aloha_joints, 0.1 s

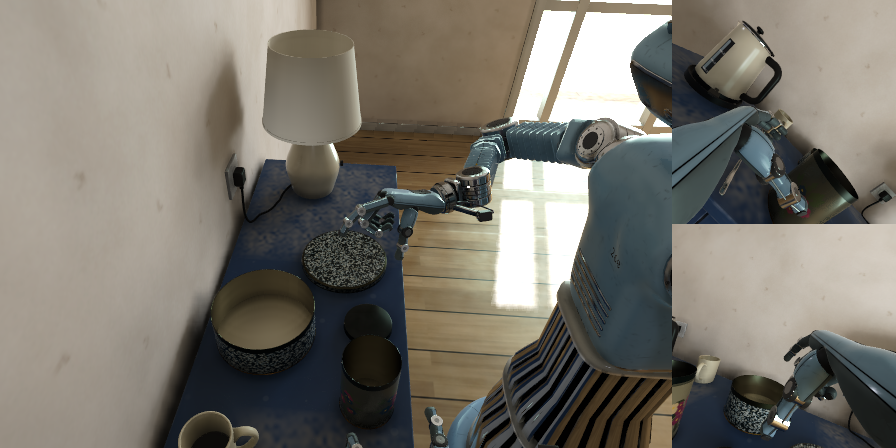R joints 29 64 -39 141 -8 -48 93, 503 -65 191, 39 49 -78, 85 13 51, 73, tips 16 23 127, 16 155 127, 7 69 82, -9 63 72, -21 60 63. L joints -19 46 -1 119 4 3 123, 464 257 99, 42 -90 -9, -91 -42 -1, 108, tips 16 -23 126, 25 -155 127, 7 -155 127, -11 -156 122, -28 -156 103. Torso joints 349. Camera 543 591 776, 4 -77 -64, -100 -7 2
[-0.337, 0.807, -0.020, 2.072, 0.078, 0.049, 2.144, 1.00, 0.016, -0.023, 0.126, 0.025, -0.155, 0.127, 0.007, -0.155, 0.127, -0.011, -0.156, 0.122, -0.028, -0.156, 0.103, 0.503, 1.111, -0.680, 2.461, -0.140, -0.839, 1.616, 0.68, 0.016, 0.023, 0.127, 0.016, 0.155, 0.127, 0.007, 0.069, 0.082, -0.009, 0.063, 0.072, -0.021, 0.060, 0.063, 0.349]

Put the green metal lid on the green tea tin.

[-0.338, 0.821, -0.022, 2.072, 0.081, 0.045, 2.147, 1.00, 0.016, -0.023, 0.126, 0.025, -0.155, 0.127, 0.007, -0.155, 0.127, -0.011, -0.156, 0.122, -0.028, -0.156, 0.103, 0.567, 1.109, -0.812, 2.451, -0.147, -0.854, 1.491, 0.68, 0.016, 0.023, 0.126, 0.016, 0.155, 0.127, 0.007, 0.069, 0.082, -0.010, 0.063, 0.072, -0.020, 0.060, 0.063, 0.348]
